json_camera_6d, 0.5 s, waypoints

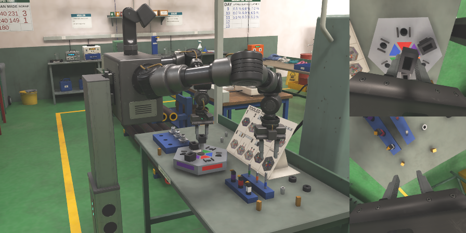R 369 152 1342, 3 96 27, 100 -2 -3, 44. L 139 106 1753, 2 96 28, -99 5 -10, 35. Base. Camera 751, -2 -96 -27
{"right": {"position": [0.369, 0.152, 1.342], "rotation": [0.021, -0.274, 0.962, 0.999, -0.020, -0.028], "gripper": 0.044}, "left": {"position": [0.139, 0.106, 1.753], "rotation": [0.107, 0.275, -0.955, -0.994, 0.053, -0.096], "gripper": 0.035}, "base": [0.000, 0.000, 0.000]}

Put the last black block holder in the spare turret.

{"right": {"position": [0.369, 0.152, 1.342], "rotation": [0.021, -0.274, 0.962, 0.999, -0.020, -0.028], "gripper": 0.044}, "left": {"position": [0.171, 0.142, 1.714], "rotation": [0.348, 0.255, -0.902, -0.937, 0.115, -0.329], "gripper": 0.025}, "base": [0.000, 0.000, 0.000]}
